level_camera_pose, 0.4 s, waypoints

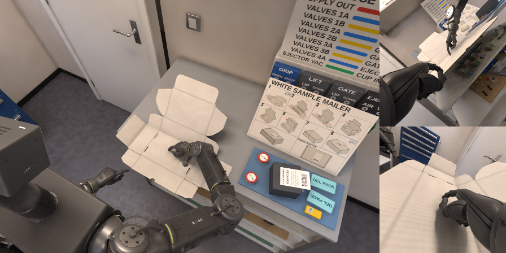R -105 1017 493, -25 97 -9, -64 -9 76, 0, tips 27 65 79, 25 93 102, 4 33 53, -8 32 49, -18 31 46. L -370 1024 398, 34 88 34, -63 48 -61, 0, tips 28 -66 80, 24 -92 101, 4 -34 53, -9 -32 49, -19 -32 46. Base. Camera 1838, -4 84 55, 100 5 0
R474754373475597491436491576000t500500500i500500500m500500500r500500500l500500500 L407756350534588534437548439000t500500500i500500500m500500500r500500500l500500500 B500500500

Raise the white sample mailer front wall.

R474757373476597491436491576000i499499501 L409761349536587535438550440000r500501500
